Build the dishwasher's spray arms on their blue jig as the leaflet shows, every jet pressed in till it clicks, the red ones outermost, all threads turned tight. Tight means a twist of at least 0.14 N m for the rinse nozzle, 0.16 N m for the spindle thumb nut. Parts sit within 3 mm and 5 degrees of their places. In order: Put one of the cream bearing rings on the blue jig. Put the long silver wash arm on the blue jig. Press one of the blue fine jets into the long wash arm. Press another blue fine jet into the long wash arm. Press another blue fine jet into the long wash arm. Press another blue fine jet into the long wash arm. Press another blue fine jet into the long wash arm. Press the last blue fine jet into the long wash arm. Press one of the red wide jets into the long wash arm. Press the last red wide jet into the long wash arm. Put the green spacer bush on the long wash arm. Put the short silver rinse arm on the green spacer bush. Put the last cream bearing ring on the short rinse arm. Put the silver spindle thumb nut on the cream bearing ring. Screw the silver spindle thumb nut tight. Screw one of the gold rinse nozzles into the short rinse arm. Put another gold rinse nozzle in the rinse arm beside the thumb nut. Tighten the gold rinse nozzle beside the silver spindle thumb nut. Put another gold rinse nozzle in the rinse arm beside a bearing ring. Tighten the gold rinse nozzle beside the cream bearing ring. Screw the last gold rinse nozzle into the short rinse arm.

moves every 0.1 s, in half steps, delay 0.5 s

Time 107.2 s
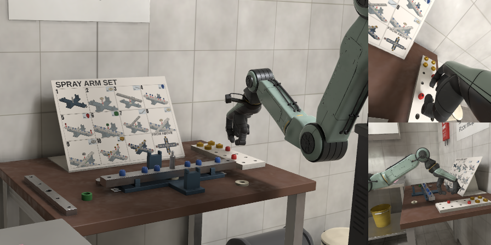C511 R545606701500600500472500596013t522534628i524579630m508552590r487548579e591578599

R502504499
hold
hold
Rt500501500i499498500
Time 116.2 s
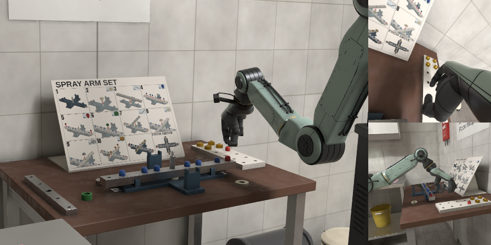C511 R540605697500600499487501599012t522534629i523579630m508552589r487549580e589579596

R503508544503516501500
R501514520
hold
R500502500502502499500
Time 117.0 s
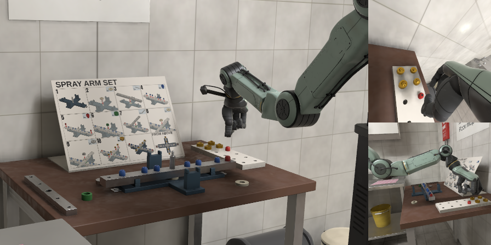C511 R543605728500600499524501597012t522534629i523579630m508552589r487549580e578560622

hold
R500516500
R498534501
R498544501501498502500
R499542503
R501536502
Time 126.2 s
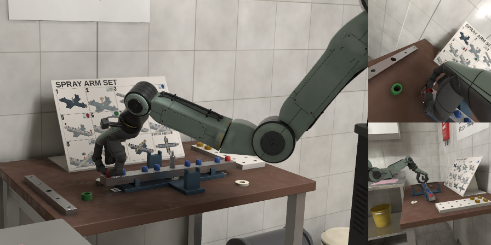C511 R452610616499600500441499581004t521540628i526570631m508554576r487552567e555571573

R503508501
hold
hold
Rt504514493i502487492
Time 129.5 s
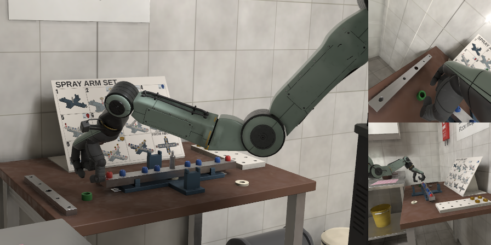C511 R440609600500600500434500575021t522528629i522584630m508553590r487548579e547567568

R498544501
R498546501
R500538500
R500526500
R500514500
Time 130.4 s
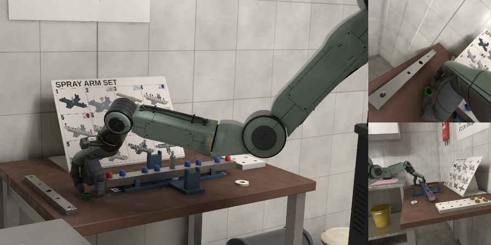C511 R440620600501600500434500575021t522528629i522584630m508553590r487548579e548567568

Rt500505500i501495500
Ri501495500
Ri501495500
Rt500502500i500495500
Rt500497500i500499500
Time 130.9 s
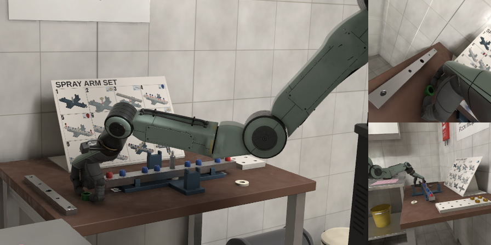C511 R440622600500600500434500575021t522528629i523584630m508553590r487548579e548567568

Rt500500499i500498499m500500499r500500499
Rt501504498i501496498m500499496r500500497
Rt501507497i501494497r500500496
Rm500500496
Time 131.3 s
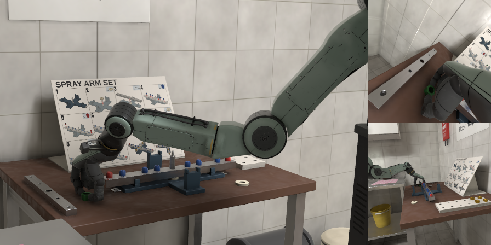C511 R440622600500600500434500575013t522533629i524578631m508553590r487548579e548567568

Rt500507498i501493497m500500496r500500497
Rm500500496r500500497
Rm500500496r500500497
Rm500500496r500501497
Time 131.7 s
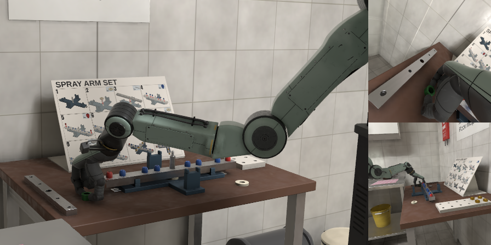C511 R440622600500600500434500575012t522533628i524576630m508552587r487548577e548567568

Rm500500496r500501497
R500488500
R500466500m500501498r500501497
R511448508500498500500
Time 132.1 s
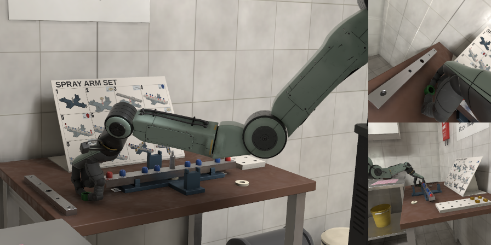C511 R440622600500600500434500575011t523535628i524576630m508552582r487548573e548567568

R526436520500494500500
R547438538500486500500m500501499r500502499
R566450553498478501500
R578460563497474499500
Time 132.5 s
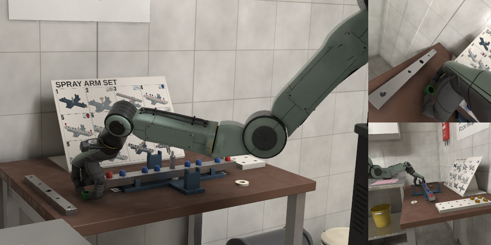C511 R440620600500600500434500575011t523535628i524576630m508552578r487549570e548567568

R581464568499474498500
R580464566501474497500
R582464565499474498500
R582464565499474498500
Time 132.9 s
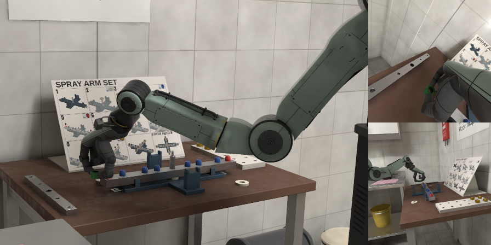C511 R447607606499600501429499570011t523535628i524576630m508554576r487551568e553570570

R582464565499474498500
R580464566499474498500
R580464566499474498500
R576476562499476498500
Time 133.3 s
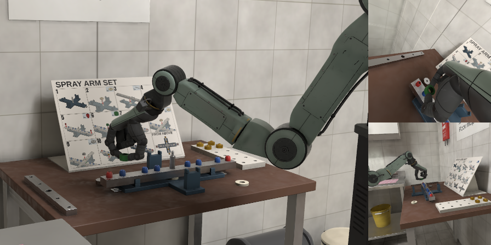C511 R465598620499600500416499555011t523535628i524576630m508554576r487552567e564576576

R565500554499480498500
R545522538499486498500
R520538517
R504534503
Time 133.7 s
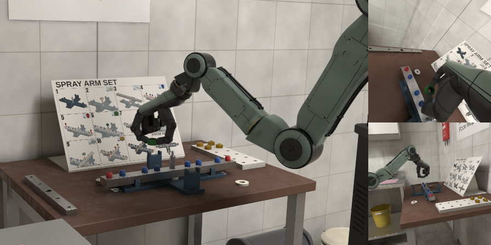C511 R482590634499600500407499537011t523535628i524576630m508554576r487552567e572578584

hold
hold
hold
hold
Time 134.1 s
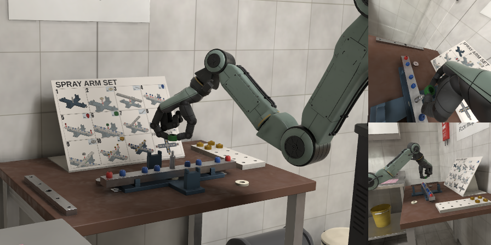C511 R494591644499600500403499525011t523535628i524576630m508554576r487552567e578578590

R500500500
hold
hold
R501520502
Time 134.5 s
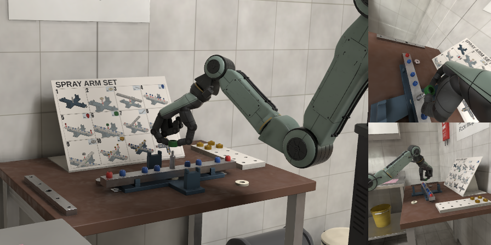C511 R494595644500600500403500525011t523535628i524576630m508554576r487552567e579579589

R502540504
R501542502
R500538500
R500538500
R502542499
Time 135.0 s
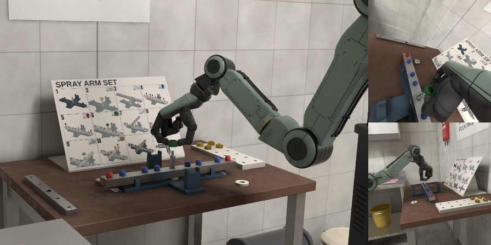C511 R494595644500600500403500525011t523535628i524576630m508554576r487552567e579579589

R500538500
R500530500
R500514500
hold
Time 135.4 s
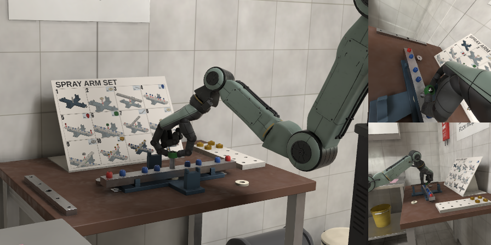C511 R494604644500600500403500525011t523535628i524576630m508554576r487552567e581580587

R502502499
hold
Rt500504498i501494498
Rt500501500i500498500
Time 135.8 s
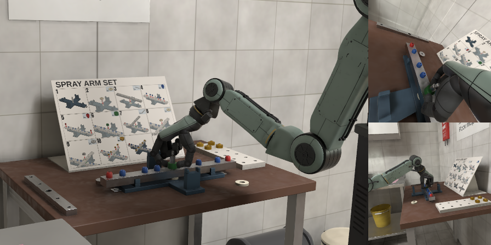C511 R494612644500600500403500525011t523535628i524576630m508554576r487552567e583581585

Rt500499500i500501500
hold
Rt500499500
Rt500498500i500501500
Rt500496500i500503500
Rt500493501i499506500m500499504r500498503
Rt500496500i499507500m500500507r500497507
Rt500499500i499506500m500500507r500497508
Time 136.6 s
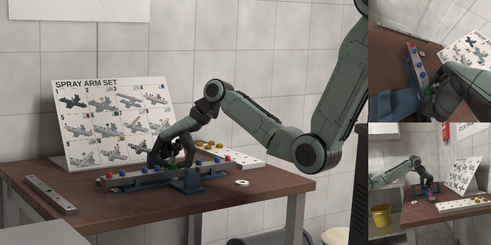C511 R494612644500600500403500525013t523534628i523578630m508554576r487552567e583581584

Rm500500506r500499507
Rm500500504r500500505
R498496501m500500505
R500478500i500500501m500499505r500500502
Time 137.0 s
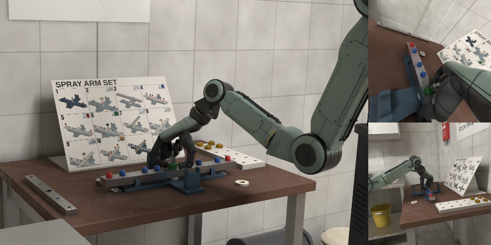C511 R495612644500600500403500525019t523530629i523581630m508554577r487551568e584581584

R500460500i500498501m500499503
R500454500
R500460500i500498500
R500478500
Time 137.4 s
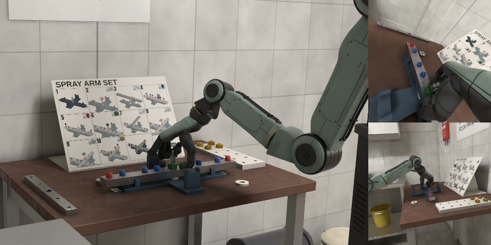C511 R494612644500600500403500525023t522528629i522586630m508553585r487549577e584581584

hold
hold
hold
Rt500498505i500504506m500500505
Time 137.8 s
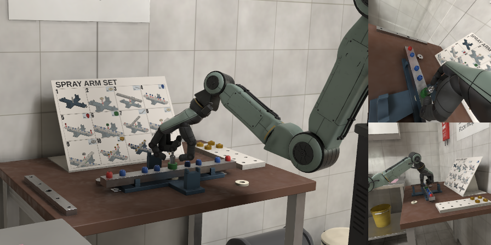C511 R494605644499600500403499525021t523528629i522585631m508552590r487549579e582580586

Rt500487515i501517516m499502523
Rt502471519i505531518m498526548
Rt501467513i507533510m500564551
Rt498473504i506518503m501561533
Rt496486499i504505500m502545510
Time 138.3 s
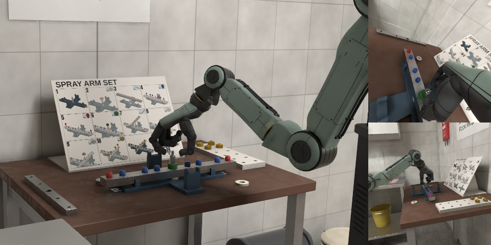C511 R494602644500600500403500525021t523528629i522584631m508552590r487549579e581580587

Ri502502499m501519500
hold
R501498502
R504498503 B500500501
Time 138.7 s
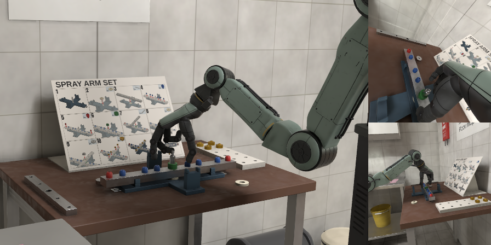C511 R494602644500600500403500525078t524501648i526617650m506579640r487549579e581580587

R504500503 B500500503
R505500504 B500500506
R505500506 B500500508
R506500508500502500500 B500500510
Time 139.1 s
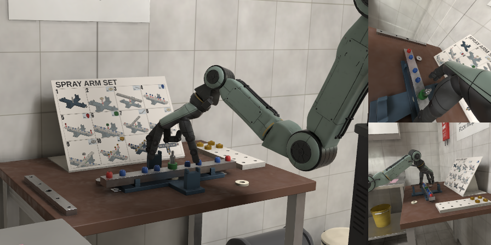C511 R494602644500600500403500525115t520487648i530621651m508624650r487549579e581580587

R511500512500504500500 B500500512
R513500516500504500500 B500500515
R516500518500504500500 B500500516
R521500523502506499500 B500500518
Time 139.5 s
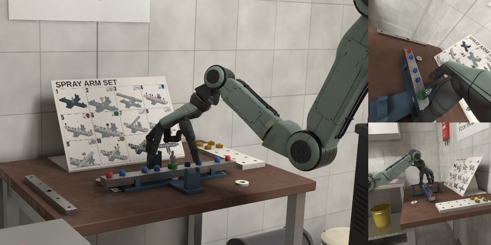C511 R494602644500600500403500524115t520487648i530620651m508625649r487549579e581580587

R523500526502508499500 B500500519
R525500530500508500500 B500500520
R528500533500508500500 B500500521
R529500534500508500500 B500500522
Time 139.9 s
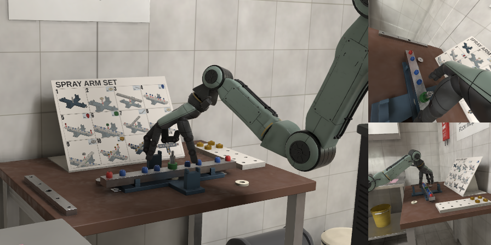C511 R493602642500600500403500522115t520487648i530620651m508625649r487549579e580580586

R529500534500508500500 B500500523
R532500535500508500500 B500500523
R533500537502508499500 B500500524
R534500539502510499500 B500500523
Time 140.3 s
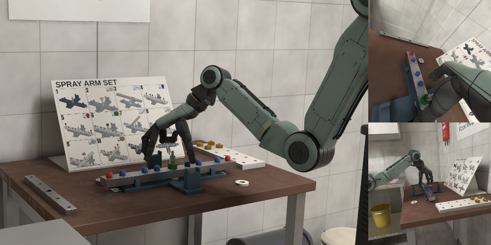C511 R492602641500600500402500522115t520487648i530620651m508625649r487549579e579580586

R534500539500510500500 B500500523
R534500539500510500500 B500500523
R534500539499508498500 B500500522
R531500538499508498500 B500500521
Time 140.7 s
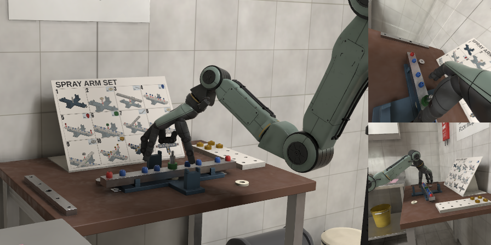C511 R491602640499600500402499521115t520487648i530620651m508625649r487549579e578580585

R531500538502510499500 B500500520
R529500534502510499500 B500500519
R528500533500508500500 B500500517
R527500531500506500500 B500500515
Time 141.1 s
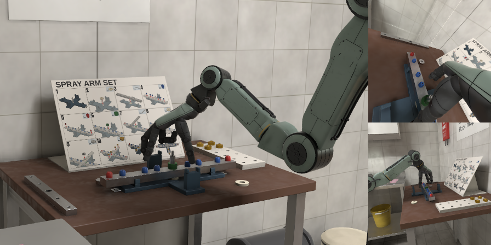C511 R491602640499600500402499521115t520487648i530620651m508625649r487549579e578581584

R527500529500506500500 B500500514
R523500526500506500500 B500500512
R519500524500506500500 B500500510
R516500518502506499500 B500500507
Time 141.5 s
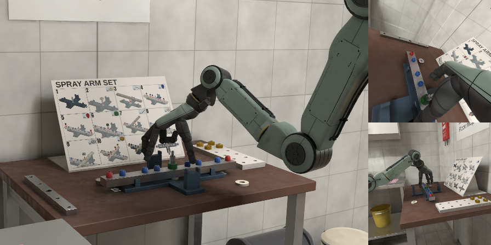C511 R492602641500600500402500522115t520487648i530620651m508625649r487549579e577581584

R515500515 B500500505
R511500512500502500500 B500500503
R504498503
R500498496 B502500500
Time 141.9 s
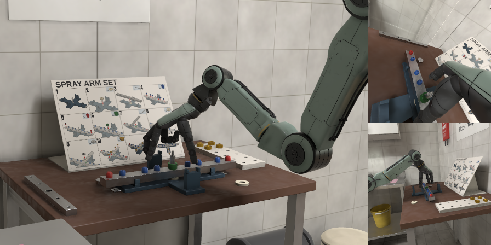C511 R493602643499600500403499523115t520487648i530620651m508625649r487549579e577581584

R503500494 B504500500
R508500494 B505500500
R509500491 B507500500
R510500485 B509500499
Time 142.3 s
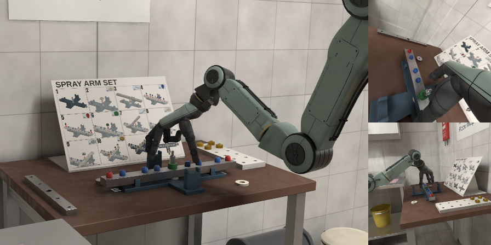C511 R494602644499600500403499524115t520487648i530620651m508625649r487549579e578581584

R510502481 B511500499
R512502480 B512500500
R513500477 B513500500
R515500476 B514500500
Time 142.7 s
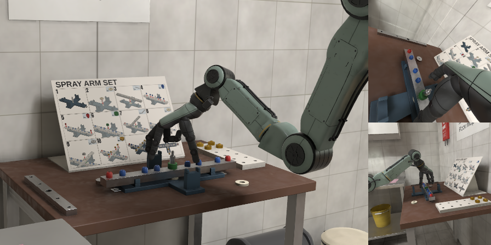C511 R494602644499600500403499524115t520487648i530620651m508625649r487549579e578581584

R516500476 B515500500
R516500476 B515500500
R516500474 B516500500
R516502474 B516500500
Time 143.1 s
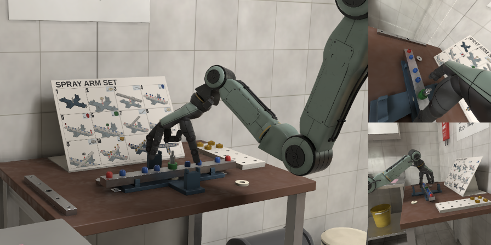C511 R495602644499600500403499524115t520487648i530620651m508625649r487549579e578583585

R516502474 B516500500
R516500474 B515500500
R516500476 B514500500
R516498478 B513500500
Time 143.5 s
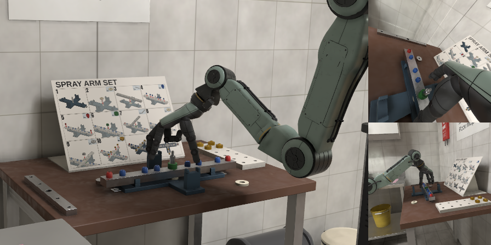C511 R495602644499600500403499524115t520487648i530620651m508625649r487549579e578584586

R514500479 B512500500
R510500481 B511500500
R510500484 B510500500
R507500487 B508500500
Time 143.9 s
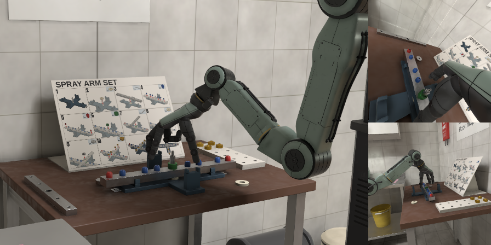C511 R494602644499600500403499524115t520487648i530620651m508625649r487549579e578586587

R506500490 B506500500
R505500493 B504500500
hold
hold
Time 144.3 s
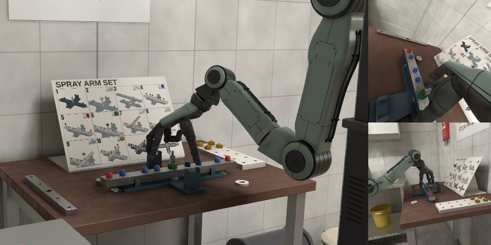C511 R495602644499600500403499524115t520487648i530620651m508625649r487549579e579587588

hold
R500496500
R500484500e500484500
R500466500e500466500
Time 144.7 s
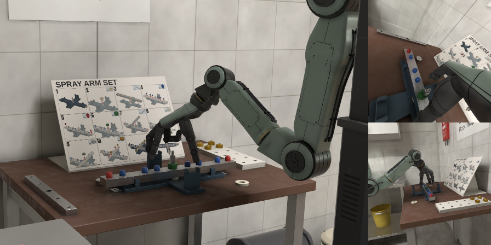C511 R494602644499600500403499524115t520487648i530620651m508625649r487549579e579587589

R500454500e498458501
R500450500e497458504
R500454500e498458501
R500456500e500458500
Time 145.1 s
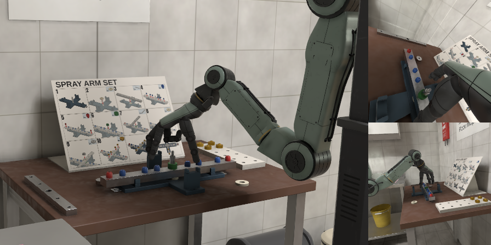C511 R494602644499600500403499524115t520487648i530620651m508625649r487549579e578587589

R500460500e500458500
R500470500e504460495
R500486500e506474495
hold
